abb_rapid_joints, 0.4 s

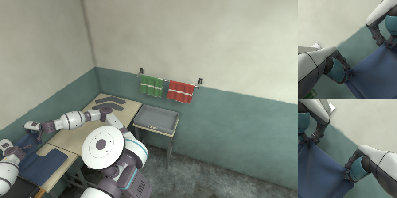R joints 124 37 -77 100 26 -63 62, 951 -65 1080, 60 1 -80, 79 14 60, 2, tips 22 42 154, 30 64 155, 8 64 156. L joints -31 139 70 101 31 -51 81, 950 120 1083, 61 0 -79, -79 14 -60, 3, tips 22 -43 154, 31 -65 156, 6 -66 155. Torso joints 289. Base. Camera -281 418 2093, 30 -75 -59, -93 -38 1
T_ROB_R: MoveAbsJ [124.2,37.1,-76.8,100.0,26.2,-63.3,62.2], vmax, fine, tool0;
T_ROB_R: g_MoveTo 2.1;
T_ROB_R: Set_thumb [21.5,41.5,154.3];
T_ROB_R: Set_index [30.4,64.1,155.4];
T_ROB_R: Set_middle [7.9,64.0,155.9];
T_ROB_L: MoveAbsJ [-30.7,138.8,69.8,101.4,30.9,-50.7,81.4], vmax, fine, tool0;
T_ROB_L: g_MoveTo 2.6;
T_ROB_L: Set_thumb [21.9,-42.7,153.6];
T_ROB_L: Set_index [31.0,-65.5,155.8];
T_ROB_L: Set_middle [6.3,-65.8,154.8];
Set_torso [289.4];
Set_base [0.0,0.0,0.0];

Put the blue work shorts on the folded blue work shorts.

T_ROB_R: MoveAbsJ [122.7,37.5,-77.3,100.8,23.8,-62.7,63.7], vmax, fine, tool0;
T_ROB_R: g_MoveTo 0.0;
T_ROB_R: Set_thumb [26.5,83.4,136.3];
T_ROB_R: Set_index [28.2,37.3,142.5];
T_ROB_R: Set_middle [7.2,49.6,148.0];
T_ROB_L: MoveAbsJ [-32.4,138.3,69.5,102.5,27.5,-51.2,83.6], vmax, fine, tool0;
T_ROB_L: g_MoveTo 0.0;
T_ROB_L: Set_thumb [26.4,-80.7,137.1];
T_ROB_L: Set_index [27.8,-37.3,142.4];
T_ROB_L: Set_middle [6.9,-52.8,147.7];
Set_base [0.0,-0.1,0.0];
